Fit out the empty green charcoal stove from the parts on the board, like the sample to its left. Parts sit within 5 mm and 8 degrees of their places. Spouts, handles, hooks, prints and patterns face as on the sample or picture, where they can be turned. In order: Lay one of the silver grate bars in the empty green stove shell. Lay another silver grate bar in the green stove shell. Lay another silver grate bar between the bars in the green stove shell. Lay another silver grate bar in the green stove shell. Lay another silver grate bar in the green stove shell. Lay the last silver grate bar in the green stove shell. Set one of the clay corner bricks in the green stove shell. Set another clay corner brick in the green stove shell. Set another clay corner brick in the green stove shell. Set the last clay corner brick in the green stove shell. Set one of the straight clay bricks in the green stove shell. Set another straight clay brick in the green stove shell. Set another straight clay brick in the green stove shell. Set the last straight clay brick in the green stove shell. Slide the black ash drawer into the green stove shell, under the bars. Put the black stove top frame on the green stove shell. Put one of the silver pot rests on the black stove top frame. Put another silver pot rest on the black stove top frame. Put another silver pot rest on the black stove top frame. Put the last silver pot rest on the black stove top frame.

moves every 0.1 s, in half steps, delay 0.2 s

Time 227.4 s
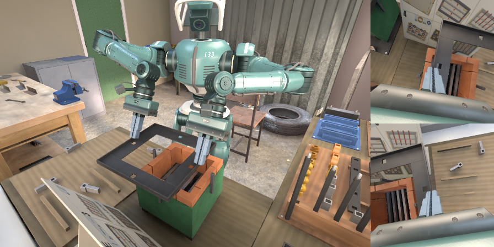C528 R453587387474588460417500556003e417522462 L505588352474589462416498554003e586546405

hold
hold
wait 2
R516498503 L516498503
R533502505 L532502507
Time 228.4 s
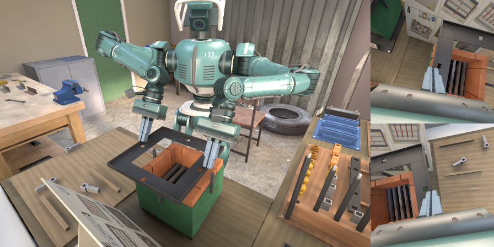C528 R461590388473588460417500556003e421523460 L513591353473588462416498554003e593548407

R522508504 L522508506
R510510503 L507510504
R504512502 L502512501
R502514501 L499514502
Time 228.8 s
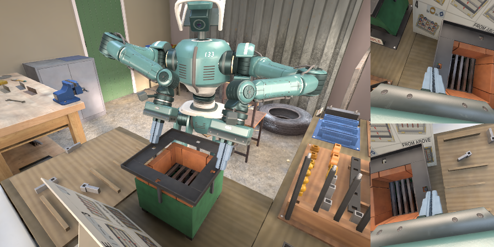C528 R468593388474588460417500555003e426524456 L520594354474589461416499554003e601549410

R502518501 L499518502
R501520503 L499520502
R501514503 L499514502
R502510501500498500510 L499510502499500502510
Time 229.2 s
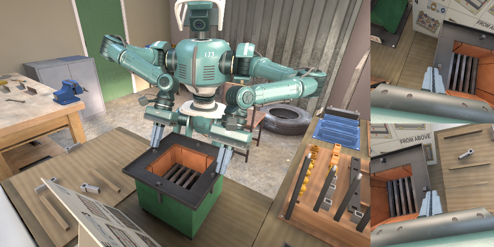C528 R468597388474588460417500555003e426526455 L521598354474589461416499554003e601551410

hold
L502504501
hold
hold
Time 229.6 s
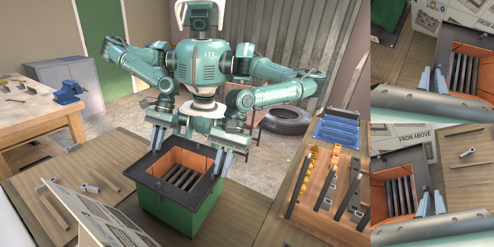C528 R468599388474588459416501555013e426527454 L520600355473588461416498554013e601552410

hold
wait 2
R500486500 L500486500
R499470502500502500500e504478506 L500468500
R497454510503508499500 L499436502
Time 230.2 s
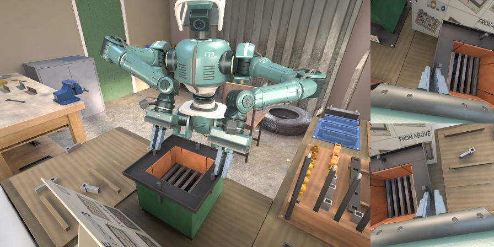C528 R468599388474588459416500555013e426527454 L520600354473588461416498554013e601552410

R496452522505516498512 L504414506501498498500
R490468544511532492500 L513402520504496495500
R484488565513548486500 L522402537510496494500
R482502578515558483500 L532412553516492490500
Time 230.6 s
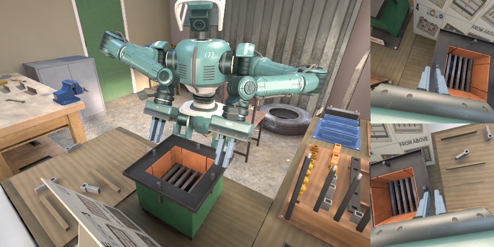C528 R468591391472589463420500559013e426522456 L521588355474588461415498553013e601547410

R482508582516562481500 L538420568519490489500
R483524585515566478500 L544424575520490487500e514456513
R485538584511566477500 L545426576520490487500e513454515
R486560582507564477500 L544426577521490488500
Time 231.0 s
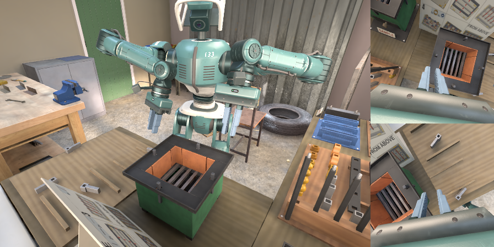C528 R464590406473595483449501586025e421521460 L527569366481593469413498549013e603539412

R487578576505560476500 L542426578521488488500e509452518
R489590568502554479500 L543426577521488488500e514440527
R491594560501548480500e458546526 L543426577522490491500e516430535
R494590548499538484500 L541432571521490493500e514436536
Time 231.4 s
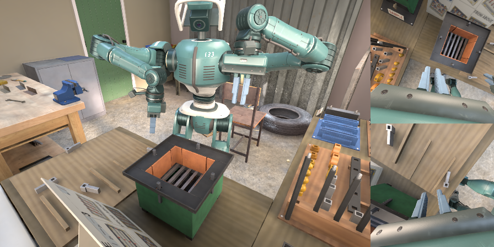C528 R462600421484599497487501599025e410527466 L535555380489597480410499544013e605529415

R496580536499530488500 L534440561518490491500e512444535
R496566522499520493500 L526454546514492494500e507454530
R497550512500510496500 L517466533511496496500e506466525
R500532504 L513480520508498497500e505478518
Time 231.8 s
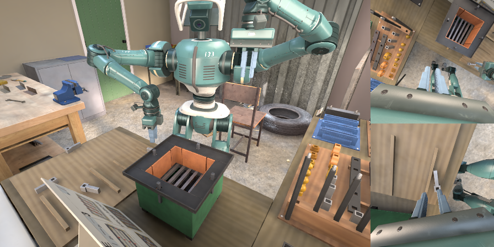C528 R460621433497600500522501598025e403537471 L544539397497600495407499536013e609516422

R500516500 L506490510504498497500e501484512
L503496504
hold
hold
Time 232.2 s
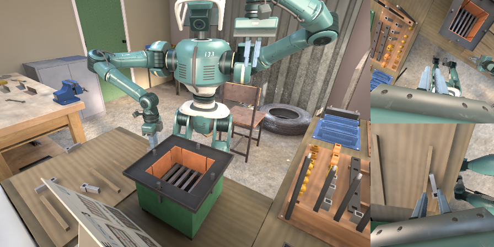C528 R459629435499600500526500596025e402541471 L546534402499600501406499534013e609510427

L500500500
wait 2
R494510508500502500500
R488520514
R490530515500502500500
R494534508
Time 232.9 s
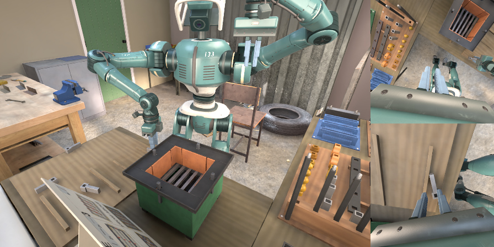C528 R459629435499600500526501597025e402542471 L546533402499600501406499534013e609510427

R496526503
R497514501
R500506500
hold
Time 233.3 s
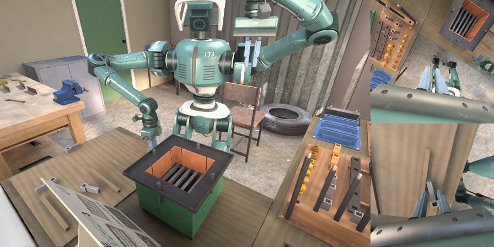C528 R457636437499600500527501596025e401545472 L546534402499600501406499534013e609510427

hold
R500500500499500502475
hold
hold
